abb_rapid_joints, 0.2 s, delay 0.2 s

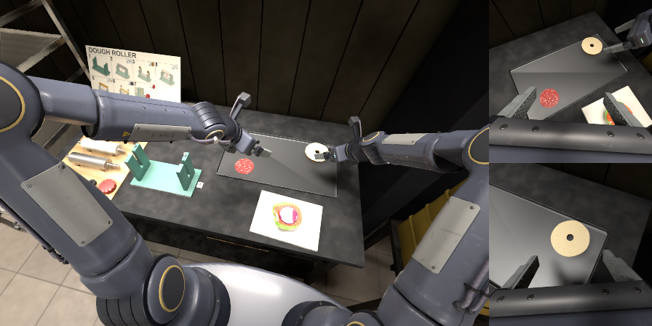R joints 3 46 -3 93 28 11 114, 625 -165 101, 51 31 -80, 52 -86 0, 105. L joints 13 18 28 120 131 -15 17, 489 101 237, 55 -34 -76, -54 -84 -1, 110. Torso joints 494. Base. Camera 44 17 748, 58 14 -81, 24 -97 0
T_ROB_R: MoveAbsJ [2.6,46.4,-2.9,92.6,27.6,11.4,113.6], vmax, fine, tool0;
T_ROB_R: g_MoveTo 105.0;
T_ROB_L: MoveAbsJ [13.1,18.2,28.4,119.8,130.9,-15.3,17.2], vmax, fine, tool0;
T_ROB_L: g_MoveTo 110.0;
Set_torso [493.6];
Set_base [0.0,0.0,0.0];

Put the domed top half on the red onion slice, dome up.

T_ROB_R: MoveAbsJ [1.5,57.8,-2.8,81.1,23.9,11.3,118.1], vmax, fine, tool0;
T_ROB_L: MoveAbsJ [13.1,18.2,28.6,119.8,131.1,-15.5,17.1], vmax, fine, tool0;
Set_torso [492.8];
Set_base [-0.1,-0.1,0.0];
